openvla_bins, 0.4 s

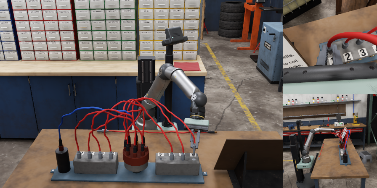R 241 235 1354, -16 93 -33, -97 -8 23, 11. Base. Camera 917, -2 -91 -41

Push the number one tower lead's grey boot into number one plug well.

128 134 123 128 128 128 1 128 128 128
